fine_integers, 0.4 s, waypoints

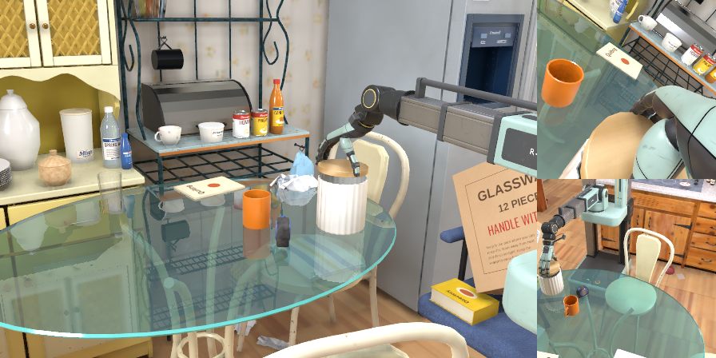R 783 35 176, 0 4 -100, 99 15 1, 96, tips 15 -25 117, 21 112 120, 4 118 119, -13 119 115. Camera -319 911 592, 82 -49 -31, -51 -86 1
78259,3518,17614,-20249,-23653,-514,9600,1476,-2452,11657,2143,11237,11994,432,11814,11868,-1251,11856,11491

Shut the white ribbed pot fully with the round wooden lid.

78051,3506,15720,-20388,-23825,-361,9600,1178,-1052,12157,2064,10192,12329,531,10870,12092,-1251,10955,11892
